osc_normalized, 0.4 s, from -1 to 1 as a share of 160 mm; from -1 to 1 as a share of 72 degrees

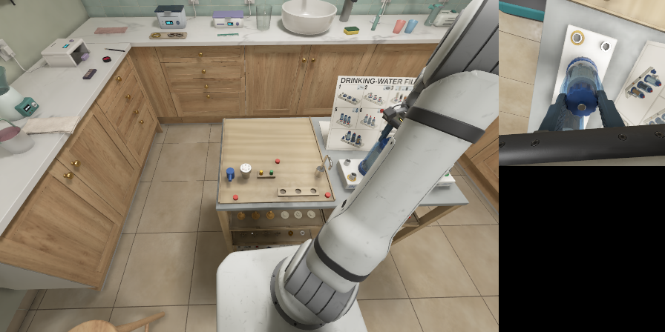R 433 -364 193, 0 0 -100, 96 29 -1, 42. Base. Camera -2 143 702, 60 -6 -80, -10 -100 0

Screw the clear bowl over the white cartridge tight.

[-0.003, -0.001, -0.002, 0.001, 0.000, -0.645, 0.42, 0.000, 0.000, 0.000]
